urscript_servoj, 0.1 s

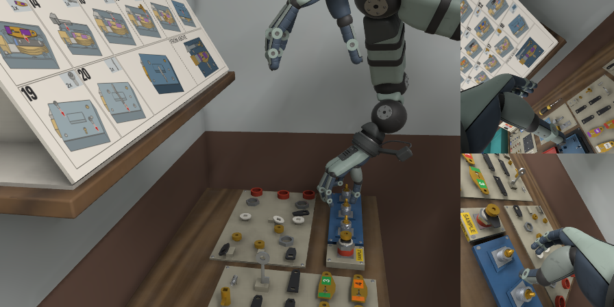R joints 113 5 -39 128 -64 36 -51, 400 -301 880, 2 1 -100, 98 21 3, 38, tips 12 14 105, 20 65 105, 5 65 105, -8 34 54. L joints 164 1 45 99 42 -30 7, 487 22 1234, 0 0 -100, -100 0 0, 81, tips 13 10 103, 18 -89 104, 3 -89 105, -11 -90 102. Torso joints 775. Base. Camera 537 585 1320, 10 -93 -34, -99 -9 -6
servoj([1.9740, 0.0958, -0.6876, 2.2285, -1.1122, 0.6218, -0.8942]) # right
rq_move(136) # right
set_thumb([0.012, 0.014, 0.105]) # right
set_index([0.020, 0.065, 0.105]) # right
set_middle([0.005, 0.065, 0.105]) # right
set_ring([-0.008, 0.034, 0.054]) # right
servoj([2.8663, 0.0168, 0.7894, 1.7346, 0.7271, -0.5299, 0.1138]) # left
rq_move(0) # left
set_thumb([0.013, 0.010, 0.103]) # left
set_index([0.018, -0.089, 0.104]) # left
set_middle([0.003, -0.089, 0.105]) # left
set_ring([-0.011, -0.090, 0.102]) # left
set_torso([0.775])
set_base([0.000, 0.000, 0.0000])

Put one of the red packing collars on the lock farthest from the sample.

servoj([1.9742, 0.1402, -0.7378, 2.1246, -1.0377, 0.5869, -0.7003]) # right
rq_move(130) # right
set_thumb([0.012, 0.013, 0.105]) # right
set_middle([0.006, 0.066, 0.105]) # right
set_ring([-0.008, 0.034, 0.055]) # right
servoj([2.8640, 0.0160, 0.7885, 1.7332, 0.7265, -0.5294, 0.1133]) # left
set_base([0.000, 0.000, 0.0001])
